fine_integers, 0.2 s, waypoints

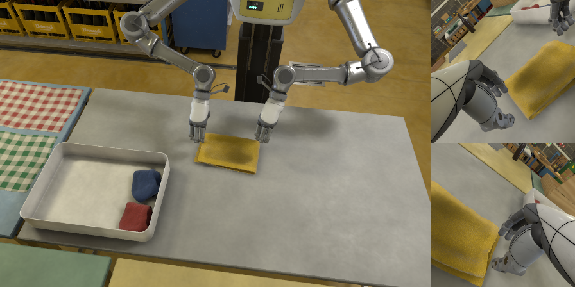R 615 -188 80, 2 0 -100, 100 -8 2, 46, tips 13 19 134, 25 82 136, 6 82 135, -12 79 132. L 597 46 110, 0 0 -100, -96 27 0, 44, tips 14 -21 134, 24 -81 135, 6 -81 135, -11 -81 131. Base. Camera 1423 -20 1065, -61 -9 -79, -15 99 1
61453,-18773,8022,22915,21221,209,4645,1346,1946,13416,2475,8209,13561,615,8214,13540,-1161,7889,13159,59721,4597,11035,18987,-24999,1,4415,1365,-2055,13400,2434,-8076,13532,628,-8104,13504,-1120,-8144,13129,0,0,0

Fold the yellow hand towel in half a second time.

58222,-20924,10269,21847,22585,57,4910,1315,1833,13398,2461,8285,13546,611,8273,13528,-1160,8451,13160,59678,4550,11060,18995,-25004,1,4451,1335,-2008,13418,2426,-8150,13516,621,-8127,13515,-1118,-8146,13125,-9,6,1
